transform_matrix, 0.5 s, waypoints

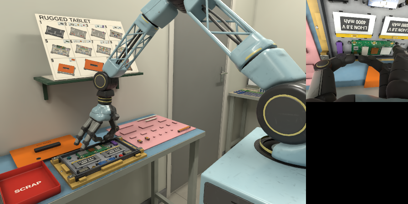R 761 83 48, 5 10 -99, 8 99 10, 6, tips 0 -16 158, 30 108 170, 0 13 160, -30 108 169. Base. Camera -9 570 461, 66 -71 -25, -73 -68 0
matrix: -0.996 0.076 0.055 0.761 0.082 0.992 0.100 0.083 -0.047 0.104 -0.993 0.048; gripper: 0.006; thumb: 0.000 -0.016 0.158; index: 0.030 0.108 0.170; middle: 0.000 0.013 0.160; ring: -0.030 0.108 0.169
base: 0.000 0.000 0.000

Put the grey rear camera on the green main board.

matrix: -0.996 0.076 0.055 0.761 0.082 0.992 0.100 0.082 -0.047 0.104 -0.993 0.039; gripper: 0.000; thumb: 0.000 -0.012 0.155; index: 0.030 0.111 0.168; middle: 0.000 0.006 0.156; ring: -0.030 0.110 0.168
